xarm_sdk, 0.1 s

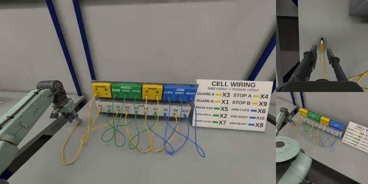R 636 465 59, 20 1 -98, 6 -100 0, 30. Base. Camera 247 11 481, 88 11 -46, 12 -99 0
arm.set_servo_cartesian([635.9, 464.8, 59.0, 179.9, -11.4, 3.5])
arm.set_gripper_position(213)
base.move(0.0, 0.0, 0.0)

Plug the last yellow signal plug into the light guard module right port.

arm.set_servo_cartesian([639.9, 465.3, 45.0, 179.9, -10.9, 3.5])
